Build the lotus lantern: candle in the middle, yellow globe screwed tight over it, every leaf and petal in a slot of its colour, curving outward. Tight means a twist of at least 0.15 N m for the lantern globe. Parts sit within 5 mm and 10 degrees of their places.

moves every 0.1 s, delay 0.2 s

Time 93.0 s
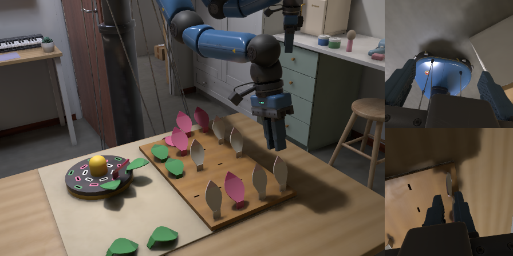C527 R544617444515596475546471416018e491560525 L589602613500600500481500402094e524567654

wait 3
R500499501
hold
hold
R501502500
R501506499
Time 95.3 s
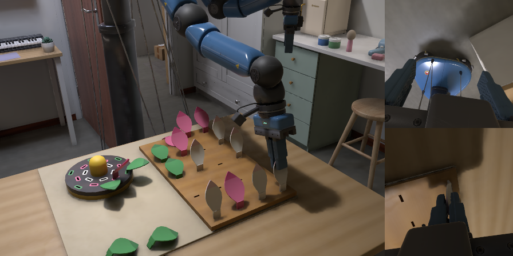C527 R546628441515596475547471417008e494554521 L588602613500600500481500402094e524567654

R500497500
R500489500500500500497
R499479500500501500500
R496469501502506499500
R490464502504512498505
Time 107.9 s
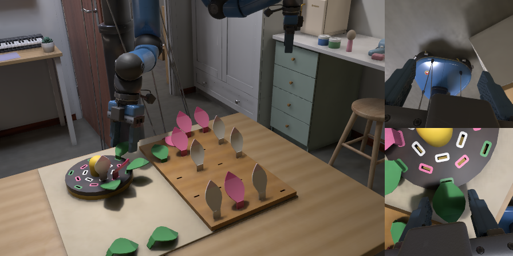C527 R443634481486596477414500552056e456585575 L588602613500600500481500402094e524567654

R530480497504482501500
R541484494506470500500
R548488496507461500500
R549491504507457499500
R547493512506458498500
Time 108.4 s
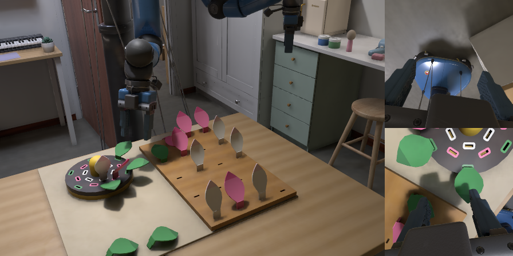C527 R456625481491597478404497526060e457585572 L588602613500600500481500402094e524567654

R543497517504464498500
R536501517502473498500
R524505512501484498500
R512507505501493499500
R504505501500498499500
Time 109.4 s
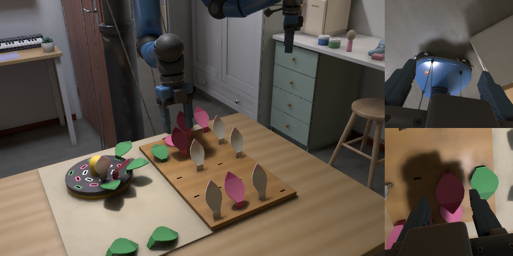C527 R483624489507599487412500452060e458585572 L588602613500600500481500402094e524567654

R500514498
R500518497
R500515498
R500510499500500500477
R500505500
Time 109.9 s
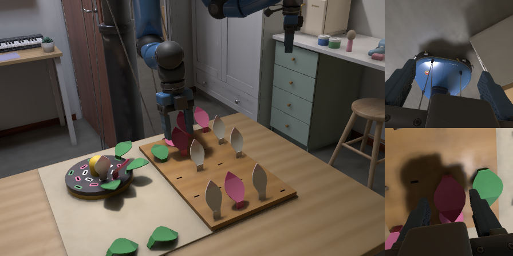C527 R483630488507599487412500452060e458585572 L588602613500600500481500402094e524567654

hold
hold
hold
hold
R500498500
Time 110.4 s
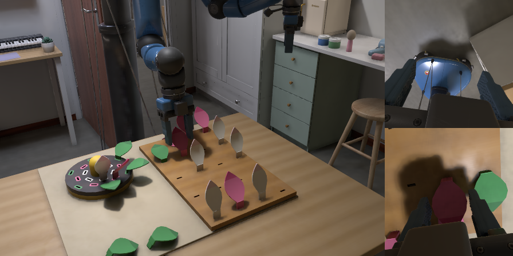C527 R484633488507599487412500452050e458585572 L588602613500600500481500402094e524567654

R500489500
R498480499500501500500
R489477494502511499500
R480480489503522499500
R473485484504534500500
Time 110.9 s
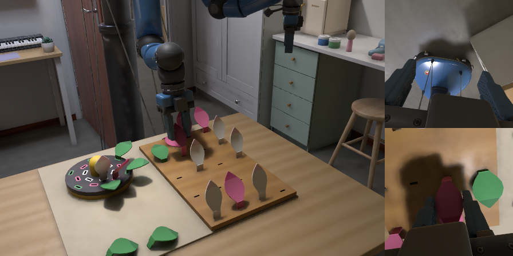C527 R483629488507599487412500452040e458585571 L588602613500600500481500402094e524567654

R468490483505543501500
R467494483504547501500
R468498484503548502500
R467499485502548502500
R466500486500546502500
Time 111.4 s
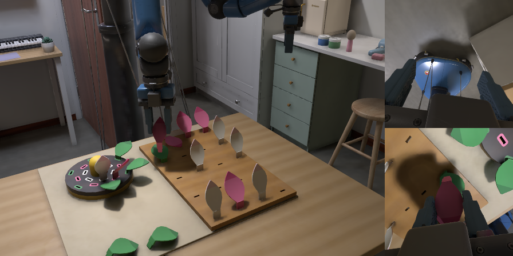C527 R469621479500600492402502517040e459584561 L588602613500600500481500402094e524567654

R467502487499541502500
R470504487498534501500
R477507490498521500500
R485509494499509500500
R493506497
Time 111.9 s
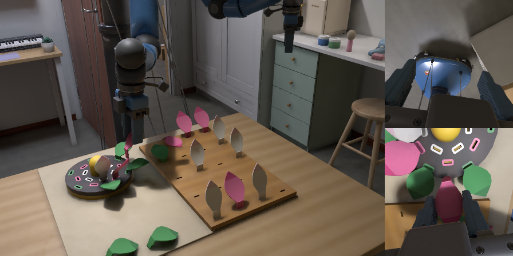C527 R451622471493600496445500583040e456581551 L588602613500600500481500402094e524567654

R499502499500500500500
hold
hold
hold
R501501500499499499500
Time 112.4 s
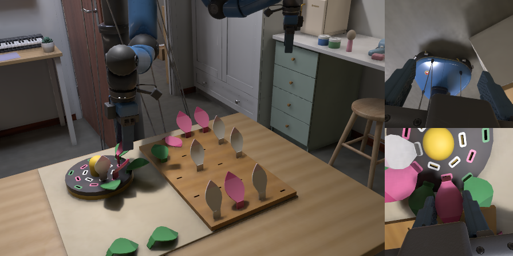C527 R447625469493600496452500588040e455581550 L588602613500600500481500402094e524567654

R501503500
R501504501
R501505501
R500505500
R500505500
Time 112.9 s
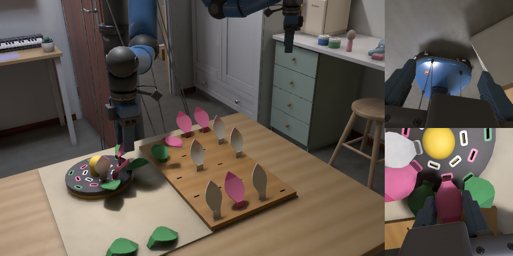C527 R448627469493600495451501587040e455581551 L588602613500600500481500402094e524567654

R500505500
R500505500
hold
hold
hold
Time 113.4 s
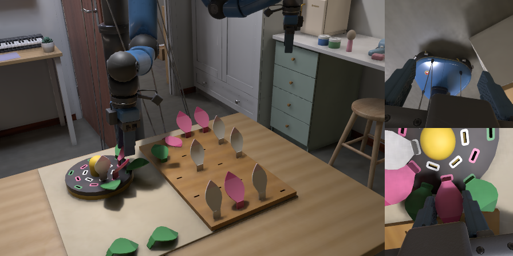C527 R448629469493600495451501587040e455581551 L588602613500600500481500402094e524567654

R500499500500500500516
hold
hold
hold
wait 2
R500498500
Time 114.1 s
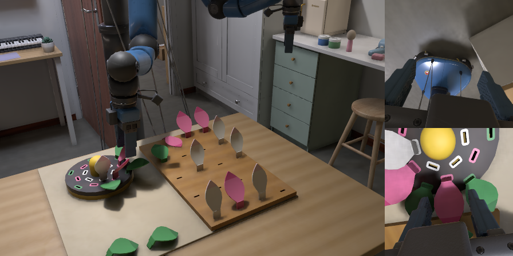C527 R448629469493600495451501587056e455581551 L588602613500600500481500402094e524567654

R500491501
R503485502500498500504
R510483506500490499500
R517485511501479499500
R521491513502466500500
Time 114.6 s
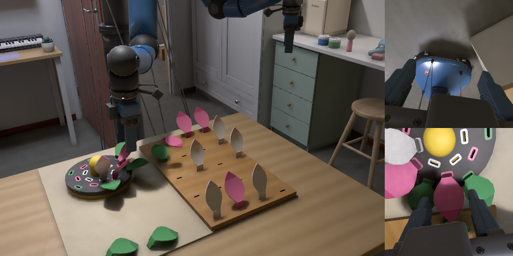C527 R449625470494600494448502586056e455581551 L588602613500600500481500402094e524567654

R522496514502457500500
R521499514502453499500
R520501513501452499500
R519503511500452500500
R519506510500454500500
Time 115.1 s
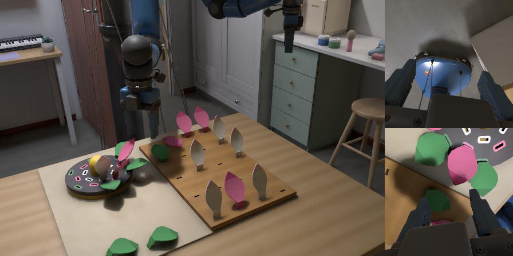C527 R460621477499600495404500529060e457583557 L589602613500600500481500402094e524567654

R517511506500460499500
R513515504500468500500
R506515502500479500500
R502512500500489500500
R500506499
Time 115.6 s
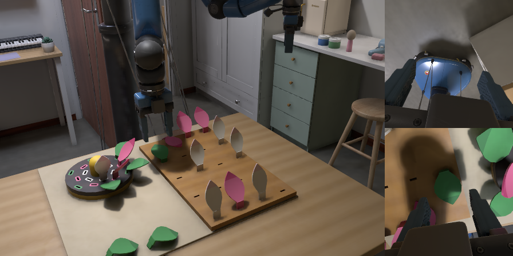C527 R469627481503600495410500457060e458584562 L588602613500600500481500402094e524567654

hold
hold
R500504500
R500509500
R500514499499501500500
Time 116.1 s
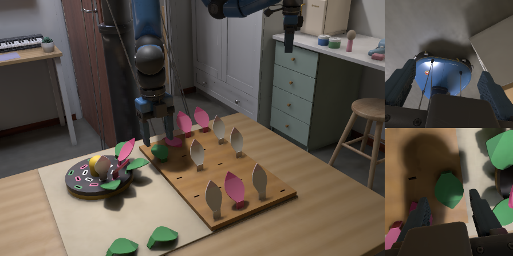C527 R469630481503600495413500452060e458584562 L588602613500600500481500402094e524567654

R500517499
R500515500
R500511500500500499477
hold
R500501500
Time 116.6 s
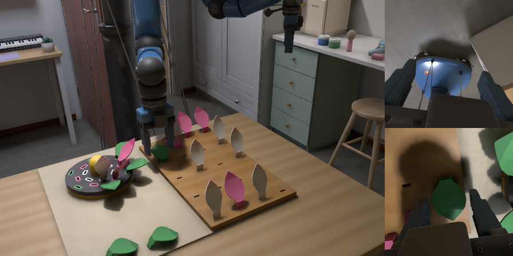C527 R469637481503600494412500452060e458584563 L588602613500600500481500402094e524567654

hold
hold
hold
R500498500
R500490500
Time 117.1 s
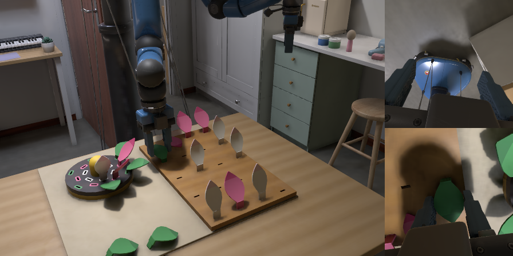C527 R469638481504600494412501452042e458584563 L588602613500600500481500402094e524567654

R499479501
R494469503
R485465505500500501500
R466472510501500501500
R448484514502500501500
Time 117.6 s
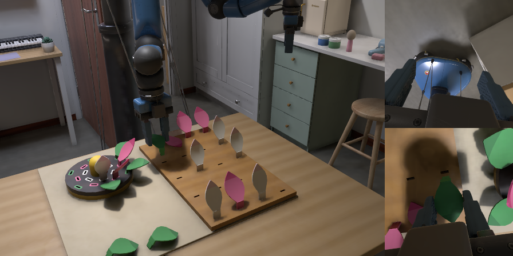C527 R467628481504600494412500452041e458584563 L588602613500600500481500402094e524567654

R438495512503500501500
R436502507503500502500
R435505500502500502500
R437507496502500502500
R447510497
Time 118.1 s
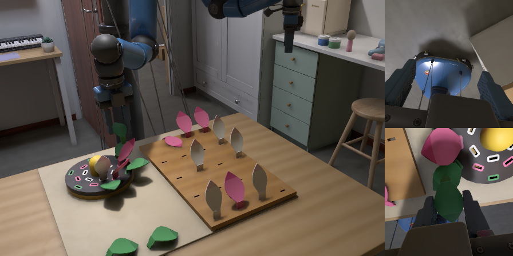C527 R438622486502600498412501452041e454584563 L588602613500600500481500402094e524567654

R460514499
R480515496
R497513492500499501500
R503507494
hold
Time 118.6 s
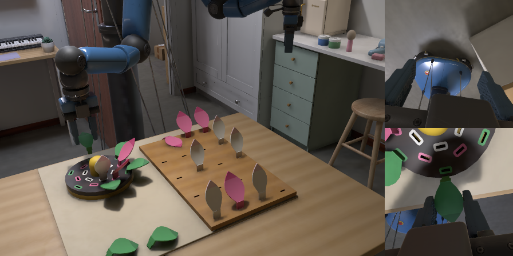C527 R417629483501600499412500452041e447582557 L588602613500600500481500402094e524567654

hold
hold
R499501500
R499502500501501500500
R499504500
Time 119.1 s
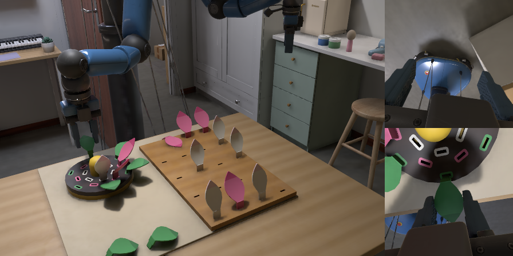C527 R418630482500600499413500452041e447582556 L588602613500600500481500402094e524567654

R500505499
R500505500
R500505500
R500506500
R500505500
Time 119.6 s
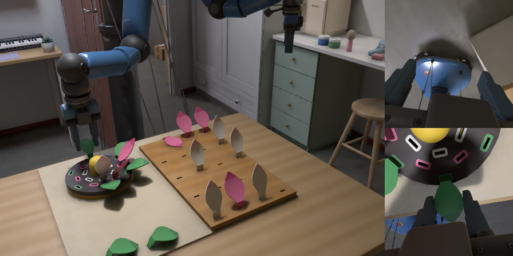C527 R417632482500600500412500452041e447582555 L588602613500600500481500402094e524567654

R500504500
hold
hold
R500500500499500500515
hold
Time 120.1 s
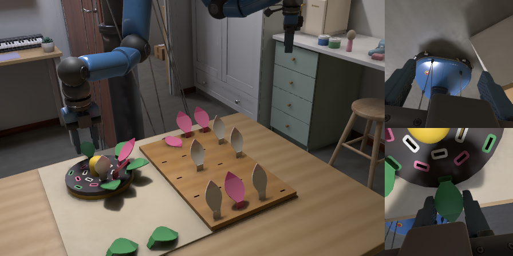C527 R417635482500600500412500452041e447582556 L588602613500600500481500402094e524567654

hold
hold
hold
hold
hold
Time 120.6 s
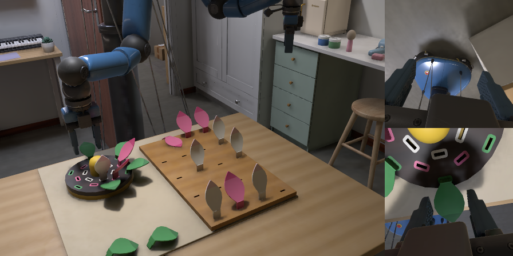C527 R418635482500600499412500452056e447582556 L588602613500600500481500402094e524567654

R500495501
R500488500500500500462
R508481498500497500500
R520478496499492499500
R534479494497484499500
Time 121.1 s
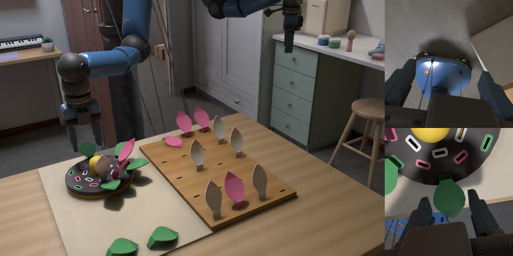C527 R418631482500600499412500452056e447582556 L588602613500600500481500402094e524567654

R548482491496475498500
R554485491495469498500
R554487491493466499500
R553490492492464500500
R553492493492463500500
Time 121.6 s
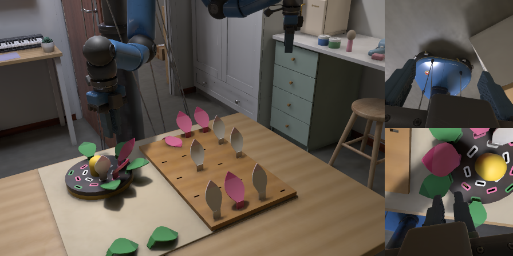C527 R441621478504600493440497420018e452583558 L588602613500600500481500402094e524567654

R552492492491463501500
R552491491491463502500
R554491490491465503500
R554492489491467503500
R550495489492472503500
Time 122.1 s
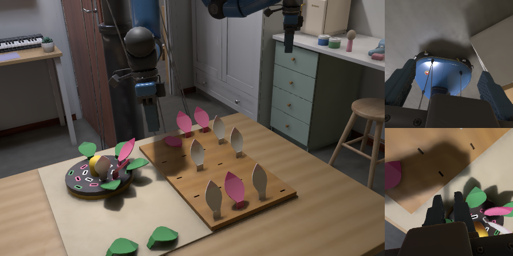C527 R471616474510598482506481402018e457584561 L588602613500600500481500402094e524567654

R544499489493479503500
R531504490495487502500
R516509493498494500500
R505508496499498499500
hold
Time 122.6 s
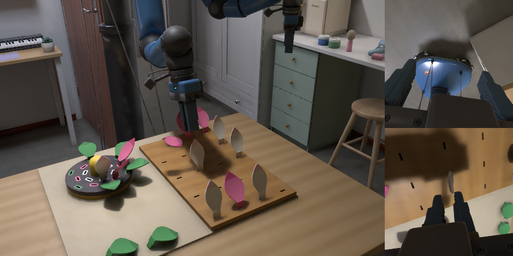C527 R494616470514596475546471416018e463583558 L589602613500600500481500402094e524567654

R499500500500500500500
hold
hold
R500502500
R501504499
R501509497500499500500
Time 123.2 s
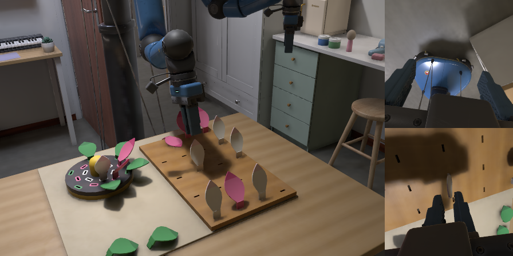C527 R494617469514596475546471416018e463583557 L588602613500600500481500402094e524567654

R501514495
R501517495
R502517496
R502513497
R501509498500500500495
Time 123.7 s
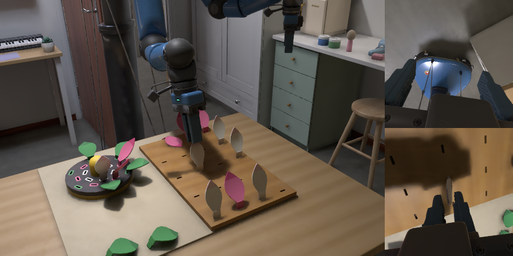C527 R495624467515596475547471417018e463583557 L588602613500600500481500402094e524567654

R501505499
hold
R500499500500500500497
hold
R500500500500500500497
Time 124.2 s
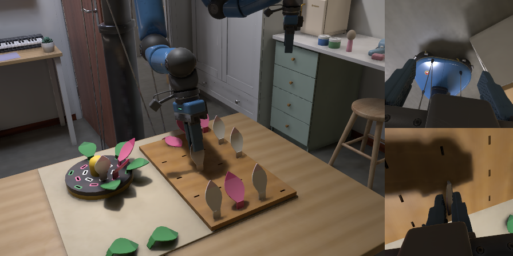C527 R496628466515596475547471417013e463582556 L588602613500600500481500402094e524567654

hold
R500500500500500500497
hold
hold
R500499500499500500505
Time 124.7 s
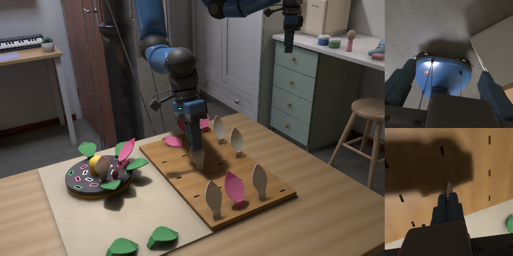C527 R496628466514596475547471417004e463582556 L588602613500600500481500402094e524567654

R500492500
R499482500500500500500
R491475497501504500500
R480474494503509501500
R470477492506521501500
R463482492509534500500
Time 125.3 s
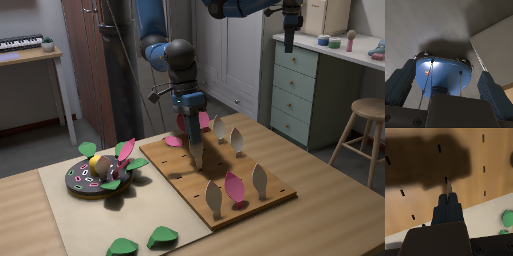C527 R494621466514596475545471415003e463582555 L588602613500600500481500402094e524567654

R461486493509542500500
R463488495507545501500
R465490497505547502500
R466492499504547502500
R465495499503547503500
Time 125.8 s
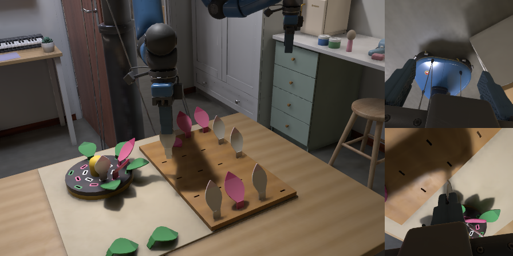C527 R475612461500599484485484402003e462579545 L588602613500600500481500402094e524567654

R465497499501547504500
R464502499499546505500
R462506499498545506500
R465512499497541505500
R470518499496534504500
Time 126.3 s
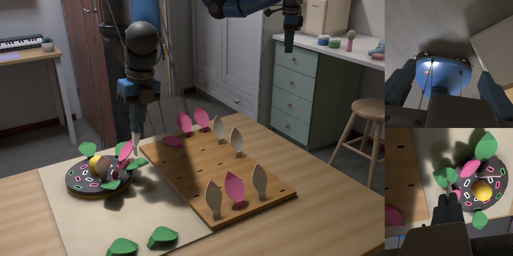C527 R456610460484599495415484450003e459576539 L588602613500600500481500402094e524567654

R481520500497522503500
R492517500498511501500
R498511500
hold
R501500500
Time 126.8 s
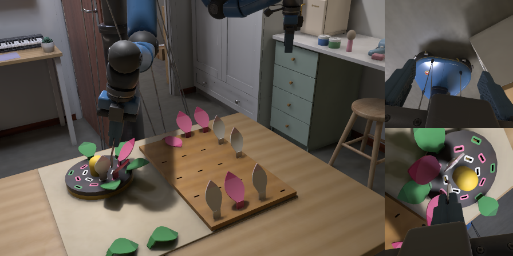C527 R443619459477597501403477501003e456576537 L588602613500600500481500402094e524567654

hold
R500500500
R501501500499500501500
R502503500499500502500
R502504500
